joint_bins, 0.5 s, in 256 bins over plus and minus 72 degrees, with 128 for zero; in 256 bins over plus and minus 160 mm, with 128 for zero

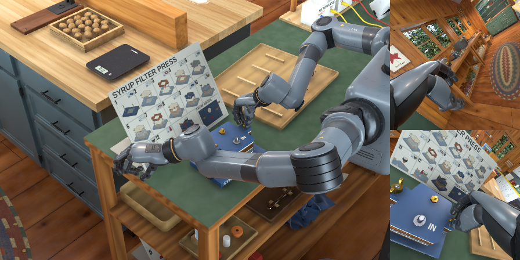R joints 73 34 -84 121 40 -101 118, 484 22 129, 0 -1 -100, 96 -28 0, 12, tips 16 37 125, 25 67 124, 6 63 126, -13 41 67. L joints 66 123 -94 126 14 -39 106, 541 506 266, 36 24 -90, -78 -45 -44, 46, tips 17 -15 124, 26 -78 125, 6 -78 125, -13 -40 67. Torso joints 710. Base. Camera -219 1238 1294, 46 -61 -65, -81 -58 -3

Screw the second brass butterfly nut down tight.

128 126 129 127 130 124 132 0 126 120 130 128 128 128 128 128 128 128 128 128 128 128 128 128 128 128 128 123 128 128 128 128 128 128 128 128 128 128 128 128 128 128 128 128
